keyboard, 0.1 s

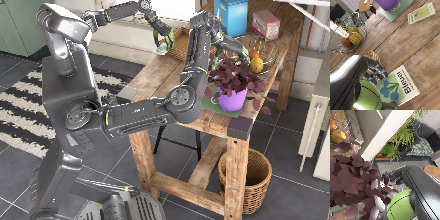R 165 677 1005, 0 100 0, 96 0 29, 96, tips 15 -12 123, 21 106 124, 4 106 125, -13 107 122, -28 104 102. L -97 855 1488, -1 100 1, -82 -2 57, 52, tips 15 -14 125, 21 -80 126, 4 -82 125, -12 -76 121, -28 -78 110. Camera 949, -7 66 75, 99 10 0

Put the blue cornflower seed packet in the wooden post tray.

L> d5 f1 w9 q4 x15
